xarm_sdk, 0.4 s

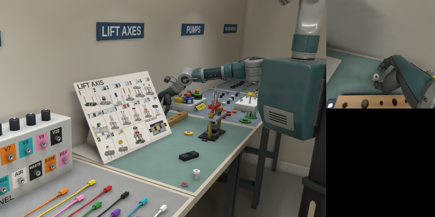R 756 9 47, -2 18 -98, 100 9 -1, 34, tips 15 22 125, 23 72 126, 7 72 125, -10 40 66, -21 39 60. Base. Camera -512 930 504, 78 -57 -27, -58 -81 5
arm.set_servo_cartesian([756.3, 8.7, 46.7, -179.6, -10.2, 95.3])
arm.set_gripper_position(304)
arm.move_thumb(15.0, 22.3, 124.5)
arm.move_index(23.3, 71.7, 125.9)
arm.move_middle(6.6, 71.5, 125.2)
arm.move_ring(-9.7, 40.2, 65.7)
arm.move_little(-21.3, 39.1, 59.7)
base.move(0.0, 0.0, 0.0)

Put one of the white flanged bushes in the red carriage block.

arm.set_servo_cartesian([756.3, 10.7, 29.9, -179.7, -10.1, 95.3])
arm.set_gripper_position(302)
arm.move_thumb(15.4, 22.7, 124.1)
arm.move_middle(6.6, 71.1, 125.9)
arm.move_ring(-9.8, 40.9, 66.1)
arm.move_little(-21.1, 39.1, 60.2)
base.move(0.0, 0.1, 0.0)
